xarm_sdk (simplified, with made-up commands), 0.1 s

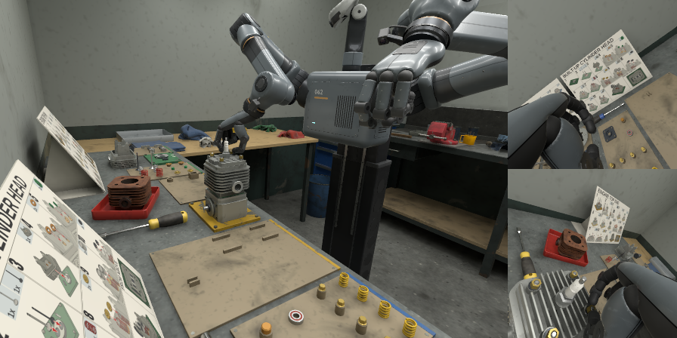R 508 -76 176, 0 -1 -100, 44 -90 1, 0, tips 16 35 107, 25 57 109, 6 45 63, -13 42 57. L 539 376 317, 0 0 -100, -100 0 0, 6, tips 17 -30 108, 25 -62 109, 6 -44 75, -13 -40 66. Base. Camera 977 583 379, -62 -73 -29, -77 64 4
right.set_servo_cartesian([507.7, -75.8, 176.1, 179.6, 0.0, 25.9])
right.set_gripper_position(0)
right.move_thumb(16.4, 34.8, 106.6)
right.move_index(24.8, 56.7, 109.0)
right.move_middle(5.6, 44.9, 63.5)
right.move_ring(-13.5, 42.2, 57.1)
left.set_servo_cartesian([539.4, 375.6, 317.3, -179.9, 0.1, -89.7])
left.set_gripper_position(55)
left.move_thumb(17.2, -30.5, 107.8)
left.move_index(25.3, -62.4, 109.5)
left.move_middle(5.6, -43.9, 74.6)
left.move_ring(-13.1, -40.1, 66.3)
base.move(0.0, 0.0, 0.0)

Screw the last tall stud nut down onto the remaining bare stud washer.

right.set_servo_cartesian([509.3, -77.1, 175.9, 179.6, 0.0, 53.4])
right.set_gripper_position(25)
right.move_thumb(16.4, 31.8, 106.6)
right.move_index(24.7, 58.0, 108.8)
right.move_middle(5.6, 44.9, 63.3)
right.move_ring(-13.3, 41.5, 57.7)
left.set_servo_cartesian([539.2, 374.6, 317.7, -179.9, 0.2, -89.7])
left.set_gripper_position(52)
left.move_thumb(17.3, -30.5, 107.8)
left.move_index(24.9, -61.6, 109.4)
left.move_middle(5.6, -43.3, 74.5)
left.move_ring(-13.3, -40.1, 65.7)
base.move(0.1, 0.1, 0.0)
